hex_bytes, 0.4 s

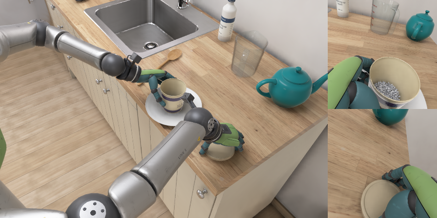R 173 705 482, -3 100 7, 93 1 36, 95, tips 14 -9 124, 21 103 125, 3 101 125, -13 99 122, -28 100 105. L 27 668 662, 57 66 -49, -64 -2 -77, 76, tips 17 -2 124, 21 -94 125, 4 -92 125, -13 -87 122, -28 -88 109. Camera 1630, 0 74 67, 100 0 0

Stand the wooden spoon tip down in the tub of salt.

8147555AD7B489F88600F80C78A7C97FE83E7DD80287F7D57FF8A37CE7FD8517CC7F47ED57E8008008000007F38BA7F48017637F47FF76680180C7078017FD72E7A3
